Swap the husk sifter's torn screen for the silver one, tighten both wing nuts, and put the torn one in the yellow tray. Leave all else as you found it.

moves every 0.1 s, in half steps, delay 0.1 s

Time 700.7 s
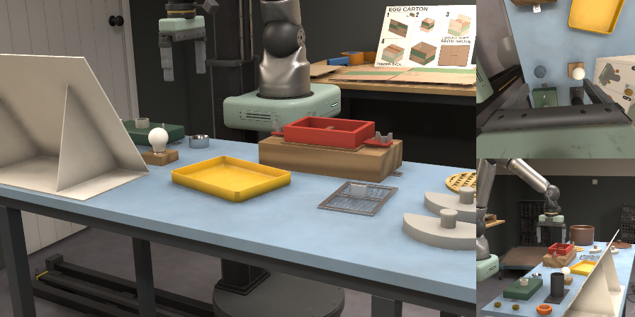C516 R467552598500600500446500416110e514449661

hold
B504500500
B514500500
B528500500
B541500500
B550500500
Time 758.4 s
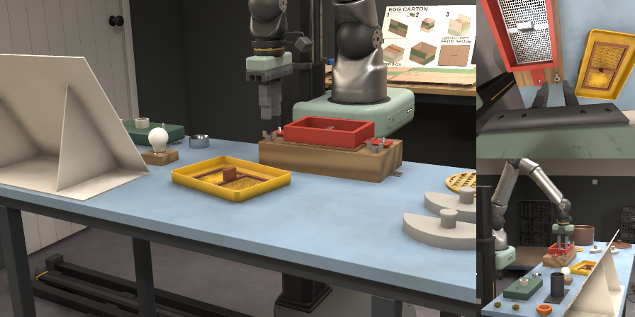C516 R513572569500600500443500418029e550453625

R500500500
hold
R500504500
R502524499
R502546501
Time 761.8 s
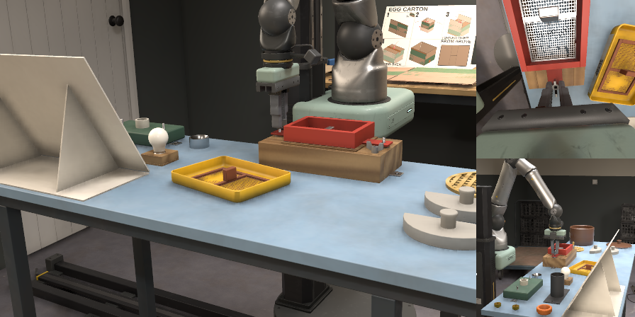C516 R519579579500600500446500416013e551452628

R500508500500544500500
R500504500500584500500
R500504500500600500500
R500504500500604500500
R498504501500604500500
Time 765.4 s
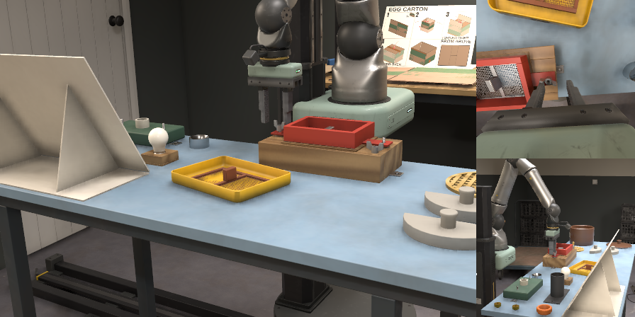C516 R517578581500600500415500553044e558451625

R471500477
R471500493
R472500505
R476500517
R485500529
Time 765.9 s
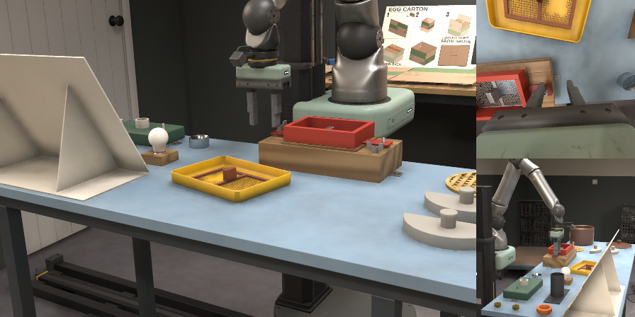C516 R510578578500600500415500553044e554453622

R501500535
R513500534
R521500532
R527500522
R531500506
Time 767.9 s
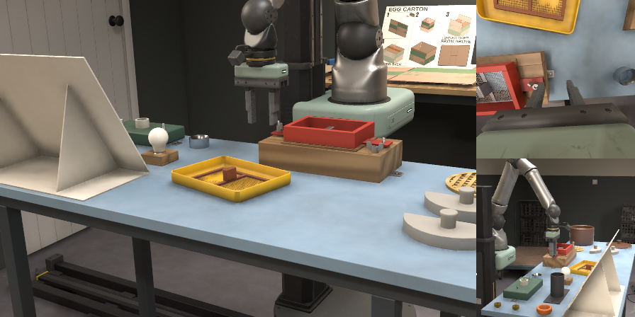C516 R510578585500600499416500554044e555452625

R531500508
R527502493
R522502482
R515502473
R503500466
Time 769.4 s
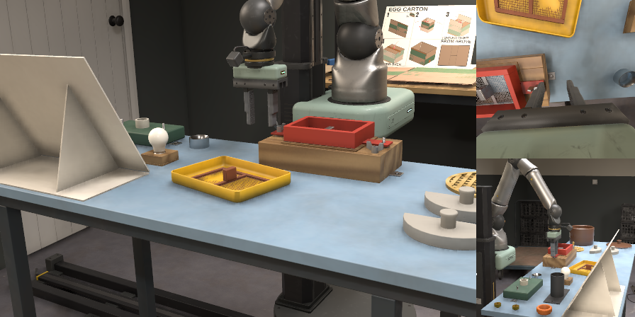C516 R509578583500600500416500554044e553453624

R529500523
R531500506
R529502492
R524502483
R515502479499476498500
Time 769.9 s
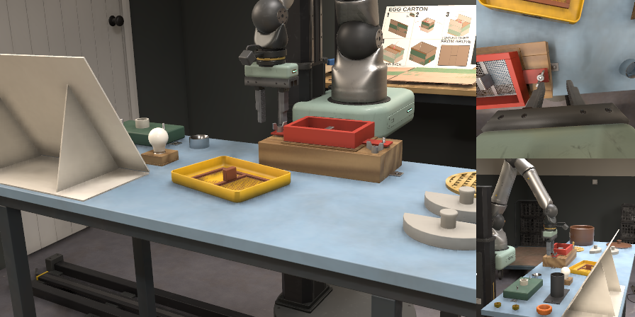C516 R516579586500600500416500554043e557451627

R502502479500434500500
R493504483500406500500
R496504485500398500500
R500504485500398500500
R505504486500398500500
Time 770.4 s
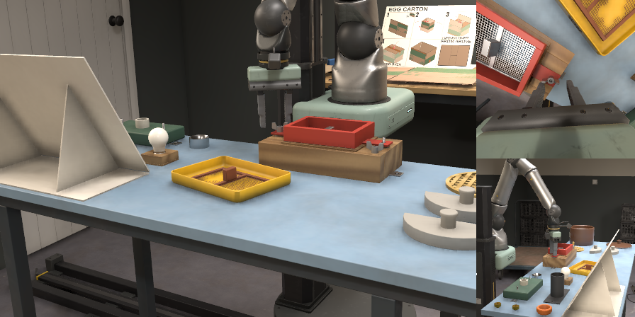C516 R516580581500600500401500485044e555452626

R507506488500398500490
R510508491500396500500
R509506495500420500500
R504502499500462500500
hold
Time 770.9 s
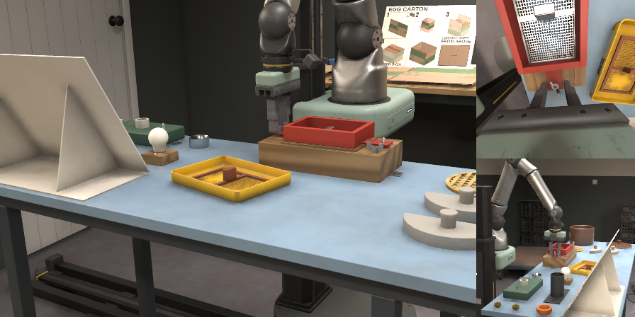C516 R518581579500600500445500416034e551453626

R500500500
hold
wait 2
R500500500500500500466
hold
hold
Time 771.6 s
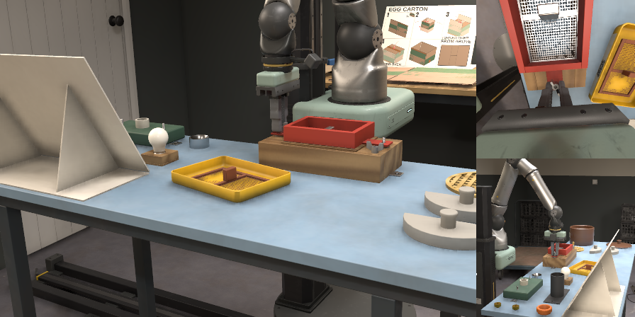C516 R518581579500600500446500416013e551453626

hold
R500500500500522500500e497500503
R500500500500562500500
R500500500500588500500
R500500500500594500500
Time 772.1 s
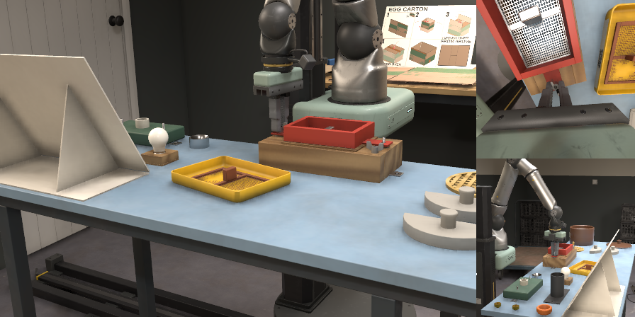C516 R518581579500600500423500436012e551453626

R500500500500596500500
R500500500500596500500
R500500500500596500500
R500500500500598500500
R499500498500588500500
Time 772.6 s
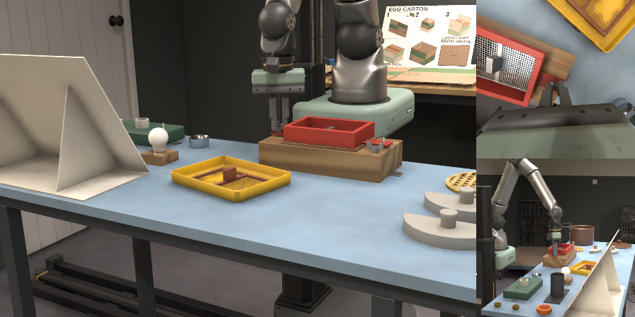C516 R519581579500600500402500519012e555453623

R498500501500568500500
R498500501500544500500
R498500501501522502500
hold
hold
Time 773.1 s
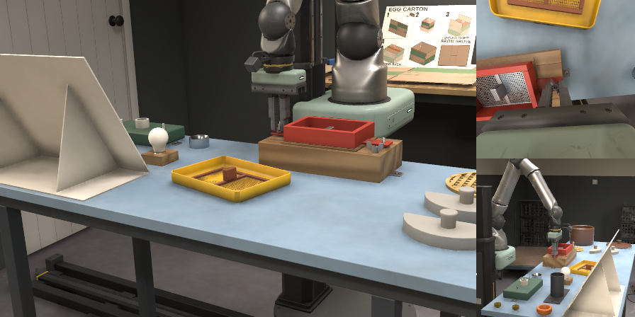C516 R519581579500600500418500557013e557453621

R498500501500506500516
hold
R500500500
hold
R502496499
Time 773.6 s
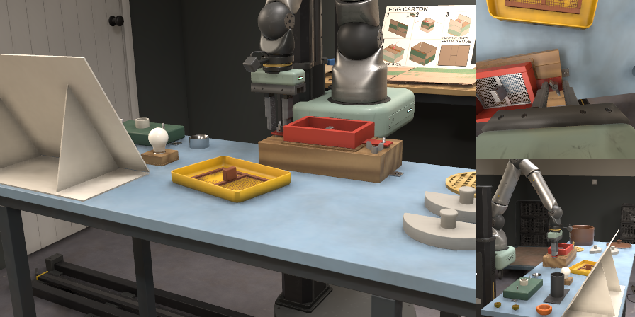C516 R518581579500600500419500559029e557453621

R500472500
R505448495500494500500
R528442474500470500500
R552448448500444500500
R570466431500434500500
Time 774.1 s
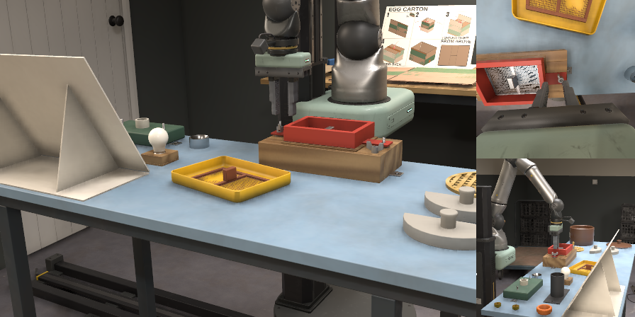C516 R523570575500600500411500546029e562450627

R579488425500432500500
R582500420500432500500
R584500419500432500500e501512465
R582500422500432500500
R580502422499432498500
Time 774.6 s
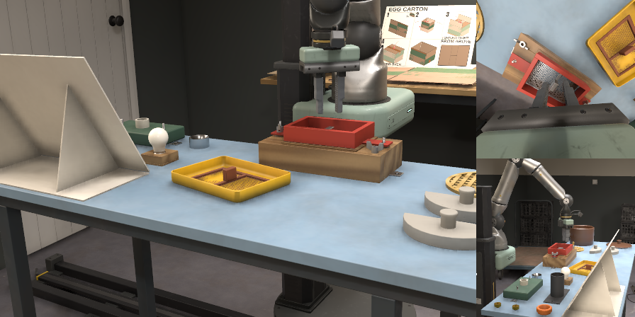C516 R545567553500600500402500482029e565451622

R574508428499432498500
R562514439500432500500
R544524457498432501500
R526530474498436499500
R509520489499462498500
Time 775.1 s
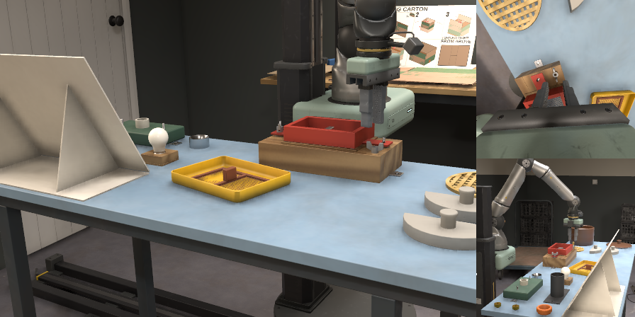C516 R561572538500600500433500426029e566457610

R503508497500488500500
hold
hold
R499524502
R499548502
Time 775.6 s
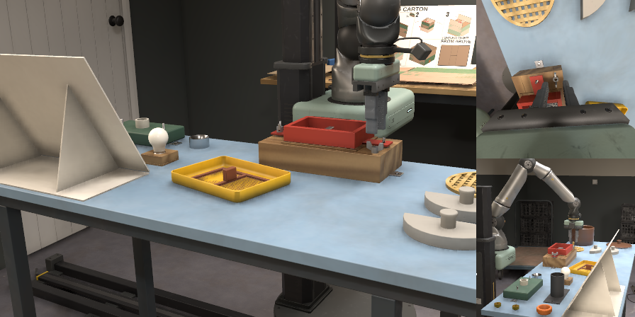C516 R562574537500600500441500419029e565458607

R500548500
R501532502
R501516502
R500508500
hold
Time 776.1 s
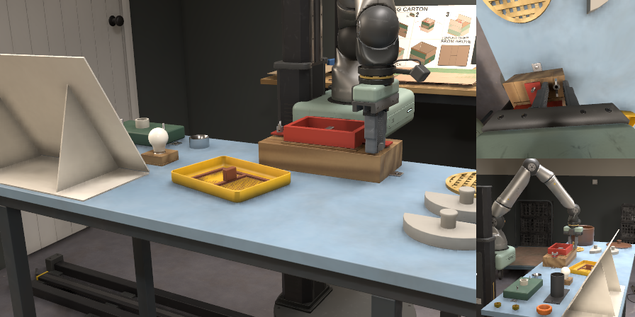C516 R562583537500600500441500419029e564461602

hold
R498500501500500500472
hold
R500500500
hold
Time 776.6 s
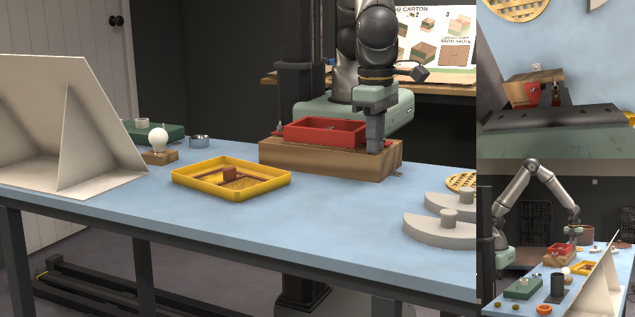C516 R562583537500600500441500419013e563462602

hold
hold
R500484500
R503470503
R515462525500496500500
R529464546500492500500
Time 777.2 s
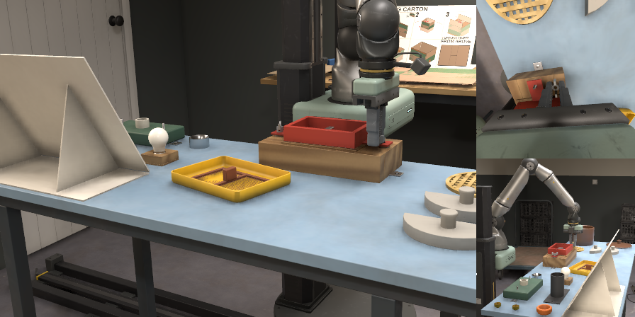C516 R562579538500600500441500419013e564460604

R529484546500492500500
R522508534502494499500
R511512516502496499500
R504504505
hold
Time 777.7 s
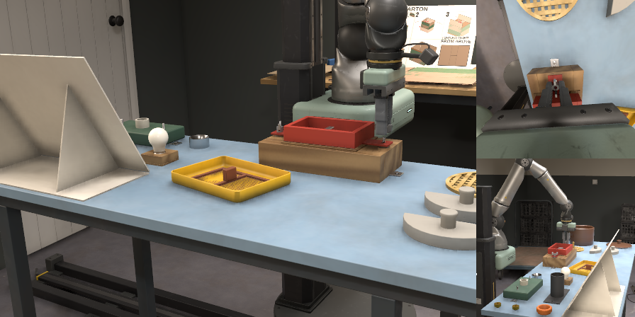C516 R568577547500600500446500416013e567456611

hold
hold
R499502498
R499508498
R500512500
R501514502
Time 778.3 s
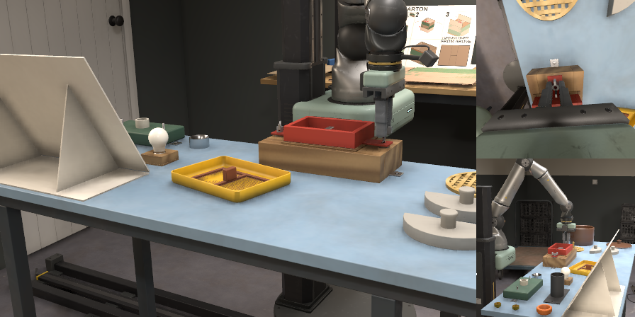C516 R568578547500600500446500416013e567456611

R501514502500508500500
R500512500500544500500
R500504500500582500500
R499502502500600500500
R499502502500604500500
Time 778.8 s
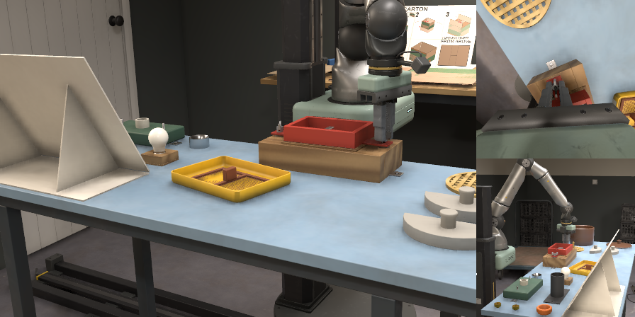C516 R568580547500600500416500445013e569456609

R499502502500602500500e518500497
R499502502500604500500
R499502502500604500500
R499502502502596499500
R499498502502560499500
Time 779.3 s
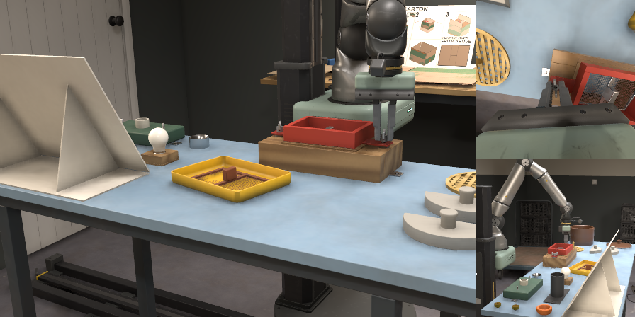C516 R568580547500600499407501538013e575456609

R499494502501522502500
hold
hold
R499494502502500499531
hold
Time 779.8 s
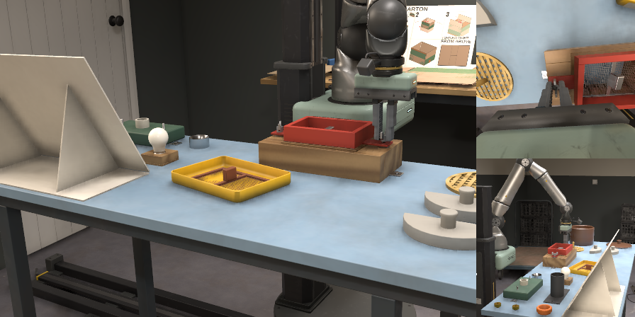C516 R568580547500600500416500554013e578456609

hold
hold
R501500498
R505494496
R509488495
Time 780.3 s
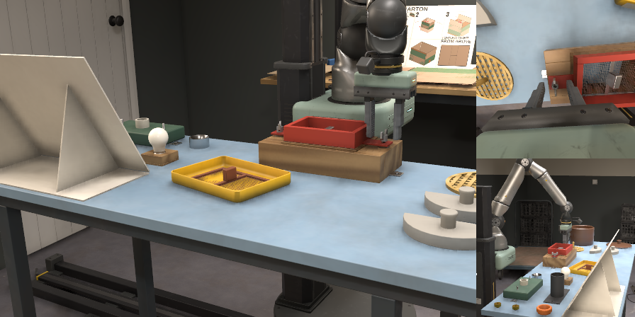C516 R568580547500600500416500554044e577456609

R521488502
R532494510
R536500509
R531500500
R524500487
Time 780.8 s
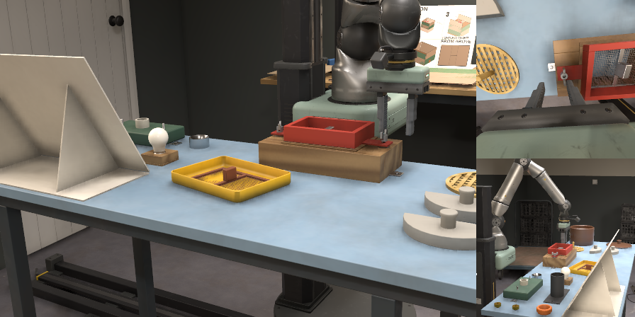C516 R575578548500600500416500554044e580455611

R518500476
R508500469
R494500464
R483500467
R473500470
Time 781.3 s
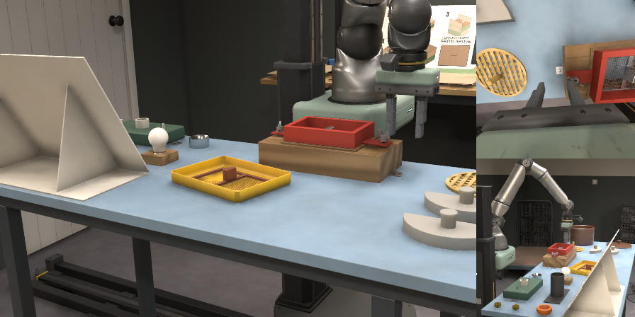C516 R577578541500600501416500554044e581457607

R469502486
R471500500
R475500513
R479500522
R490500532
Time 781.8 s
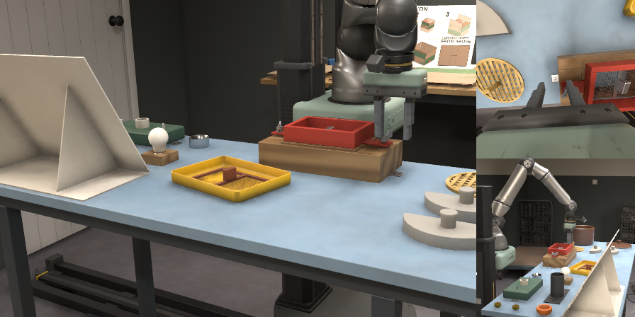C516 R571578540500600500416500554044e579458606

R505500534
R518500535
R524500529
R529500515
R529500500
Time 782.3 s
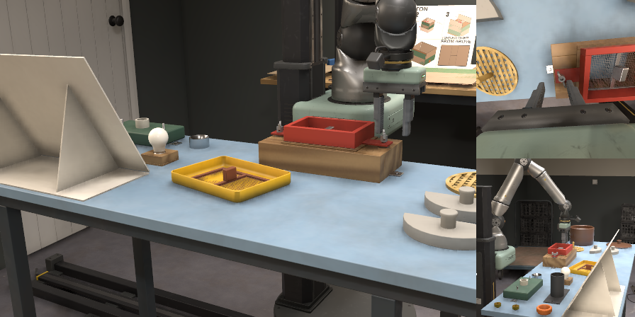C516 R573578548500600500416500554044e579455611

R526500489
R521502478
R508502469
R494500464
R483500467
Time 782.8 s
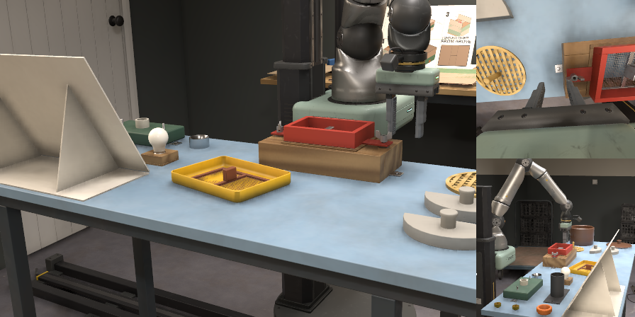C516 R578578543500600501416499554044e582457608

R473500470
R469500484e481506493
R471500500e480500501
R475500513
R477500523
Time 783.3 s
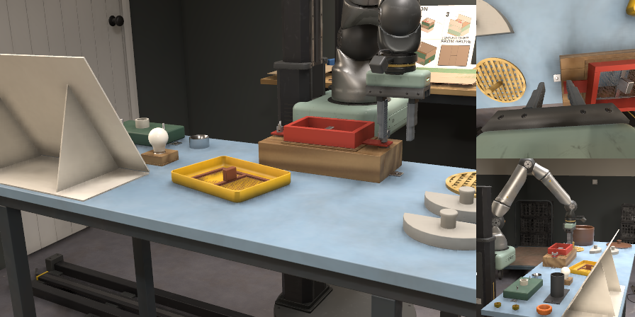C516 R572578539500600500416500554043e579459605

R490500532
R505500534
R517500533
R526500528
R529500517
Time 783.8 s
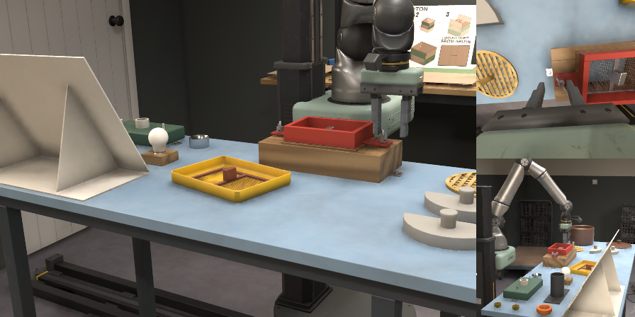C516 R572578547500600500416500554044e578456610

R529500500
R525500487
R521502478
R508500469
R494500464
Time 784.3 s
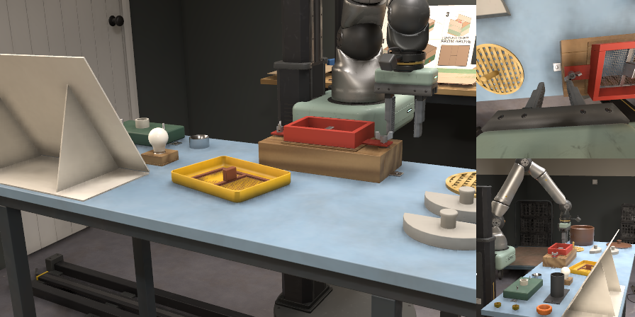C516 R578578546500600501416499554044e581456610

R481500468
R474500472
R469500486
R471500500
R474500511
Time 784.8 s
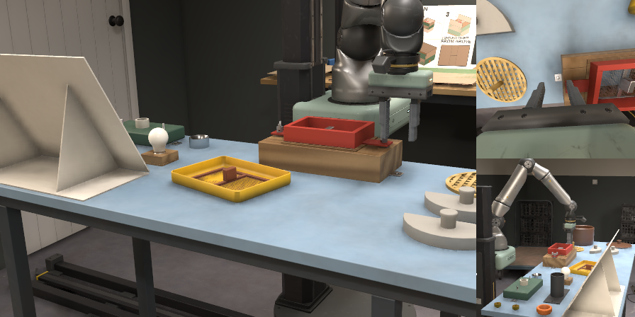C516 R573578539500600501416500554044e579459605

R479502522
R492502531
R506500536
R516500535
R526500528
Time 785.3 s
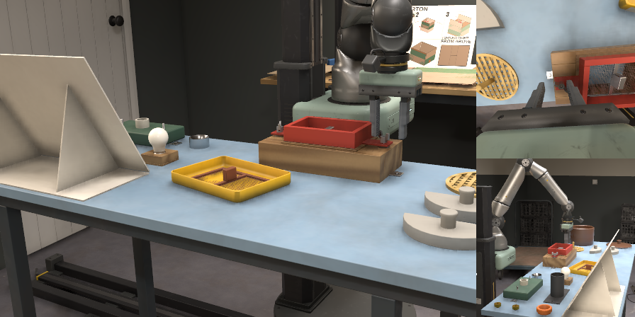C516 R571578545500600500416500554044e578457609

R531500514
R529500500
R524500487
R518500476
R508500469
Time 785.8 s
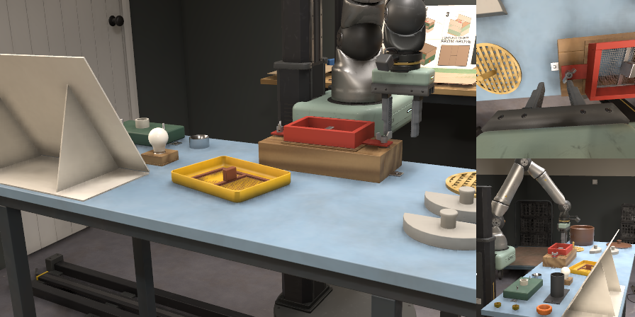C516 R577578546500600500416500554044e581456610

R495500466
R483500467
R473500470
R469502484
R469500500
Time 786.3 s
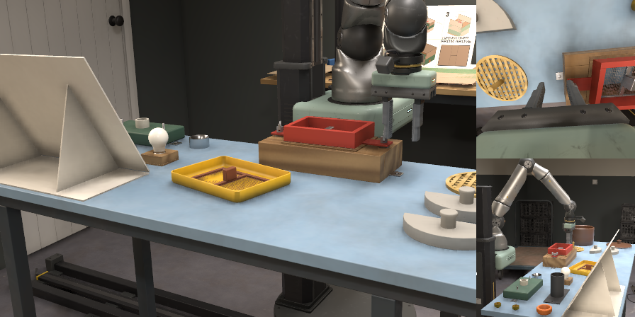C516 R574579539500600501416500554044e580459605

R475500513
R479500520498492501500
R491502521500456500500
R503504518500418500500
R504506515500400500500
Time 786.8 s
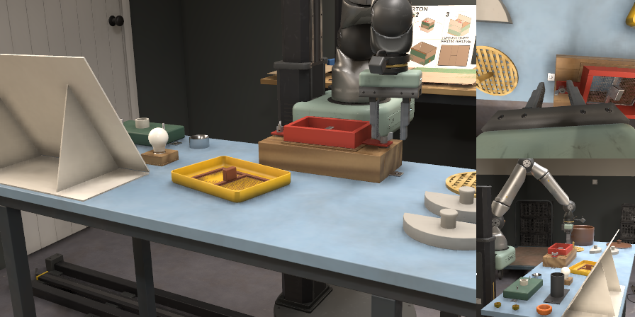C516 R570579542501600500406501533044e577458607

R502504516500398500500
R498504515500398500500
R495504514500398500490e469498508
R492506508500398500500e466500505
R488506508500404500500e469502502
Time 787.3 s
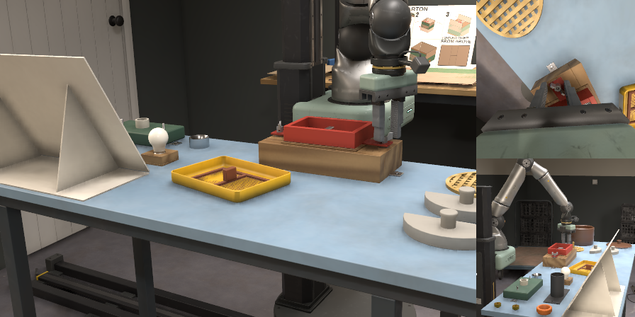C516 R570580546500600500420500441034e570457609

R493504504500440500500
R498502501
hold
R500500500500500500500
hold
hold
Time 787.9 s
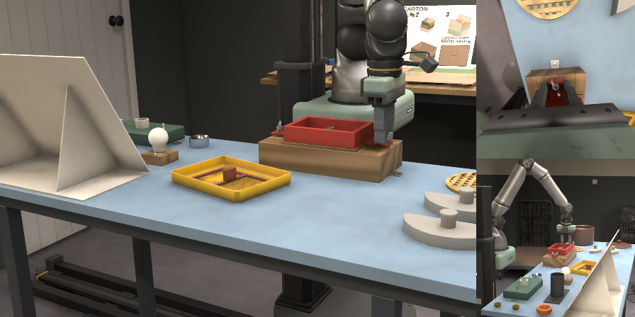C516 R568581547500600500447500416034e566457609

R500500500500500500466
hold
hold
hold
R500500500500508500500
R500500500500542500500
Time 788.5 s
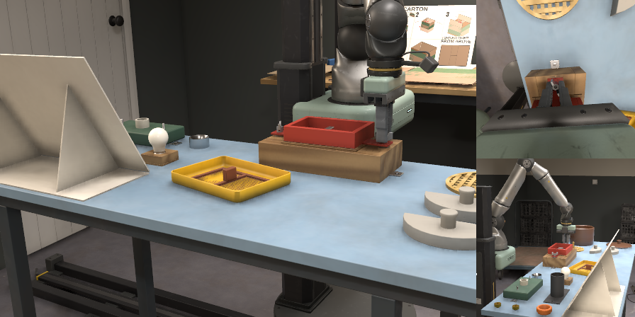C516 R568581547500600500447500415012e566457609

R500500500500576500500
R500500500500592500500
R500500500500596500500
R500500500500598500500
R500500500500598500500
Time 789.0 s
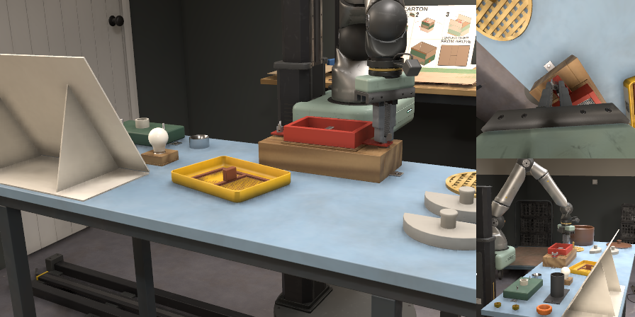C516 R568581547500600500406500467012e571457609

R500500500500596500500
R500500500500594500500
R498500501500578500500
R498500501500558500500
R498500501500532500500
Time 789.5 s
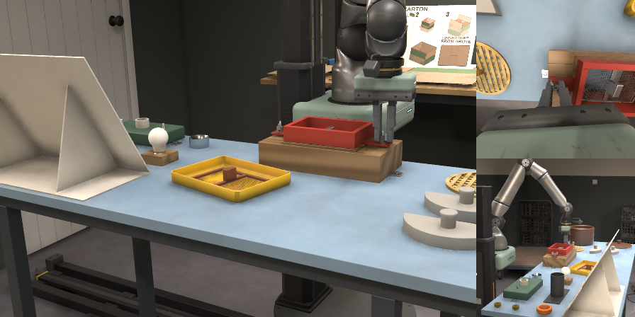C516 R568581547500600500412500547012e577457609

R500500500500514500500
hold
hold
R498500501500506500516
hold
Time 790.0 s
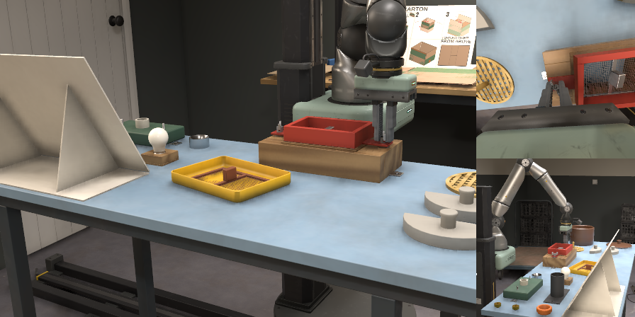C516 R568581547500600500418500558013e578457608

hold
hold
R502494499
R502460499
R500426500500500500517
